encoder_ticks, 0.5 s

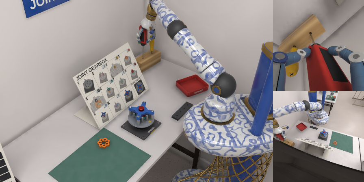R joints 58 60 -49 46 55 79 -60, 281 -631 204, 24 -14 -96, 81 -51 28, 41, tips 0 -26 145, 26 15 146, -25 14 146. Torso joints 581. Base. Camera 662 1025 1148, -16 -77 -62, -98 20 0
2703,2731,1487,2569,2678,2945,1360,41,0,-26,145,26,15,146,-25,14,146,581,0,0,2048

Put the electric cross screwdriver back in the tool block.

2712,2758,1500,2581,2702,2934,1226,26,0,5,128,-14,-7,118,14,-8,119,581,0,0,2048
